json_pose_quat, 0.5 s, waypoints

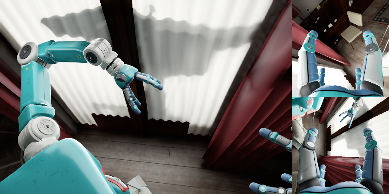R 422 -181 1509, -8 77 -63, 99 15 6, 126, tips 0 -73 123, 72 0 123, 0 72 123, -72 0 123. L 380 179 1293, 26 -84 -49, -89 -40 23, 126, tips 0 73 123, 73 0 123, 0 -73 123, -73 0 123. Camera 181 -124 1958, 25 40 -88, 79 -62 -6
{"right": {"position": [0.422, -0.181, 1.509], "rotation": [0.305, -0.578, -0.695, -0.300], "gripper": 0.126, "thumb": [0.000, -0.073, 0.123], "index": [0.072, 0.000, 0.123], "middle": [0.000, 0.072, 0.123], "ring": [-0.072, 0.000, 0.123]}, "left": {"position": [0.380, 0.179, 1.293], "rotation": [0.352, 0.754, -0.418, 0.364], "gripper": 0.126, "thumb": [0.000, 0.073, 0.123], "index": [0.073, 0.000, 0.123], "middle": [0.000, -0.073, 0.123], "ring": [-0.073, 0.000, 0.123]}}

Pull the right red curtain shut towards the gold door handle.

{"right": {"position": [0.422, -0.180, 1.509]}, "left": {"position": [0.493, 0.152, 1.129], "rotation": [0.386, 0.807, -0.202, 0.398]}}
